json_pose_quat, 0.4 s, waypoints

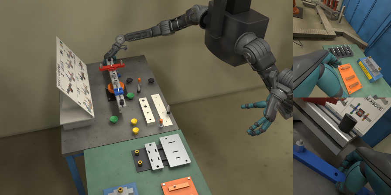R 545 -627 18, 3 1 -100, 100 8 3, 24, tips 15 28 124, 23 67 125, 6 67 125, -10 42 57. L 327 543 403, 63 -45 -62, -40 -89 24, 96, tips 15 12 123, 21 -106 124, 4 -106 125, -13 -107 122. Base. Camera 1005 1093 1202, -30 -70 -65, -91 42 -3
{"right": {"position": [0.545, -0.627, 0.018], "rotation": [0.006, 0.677, 0.735, 0.012], "gripper": 0.024, "thumb": [0.015, 0.028, 0.124], "index": [0.023, 0.067, 0.125], "middle": [0.006, 0.067, 0.125], "ring": [-0.010, 0.042, 0.057]}, "left": {"position": [0.327, 0.543, 0.403], "rotation": [0.195, 0.890, -0.140, 0.387], "gripper": 0.096, "thumb": [0.015, 0.012, 0.123], "index": [0.021, -0.106, 0.124], "middle": [0.004, -0.106, 0.125], "ring": [-0.013, -0.107, 0.122]}, "base": [0.000, 0.000, 0.000]}

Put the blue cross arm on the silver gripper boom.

{"right": {"position": [0.512, -0.645, 0.039], "rotation": [0.007, 0.677, 0.735, 0.012], "gripper": 0.009, "thumb": [0.019, 0.064, 0.107], "index": [0.021, 0.048, 0.118], "middle": [0.005, 0.048, 0.116]}, "left": {"position": [0.327, 0.542, 0.403]}}
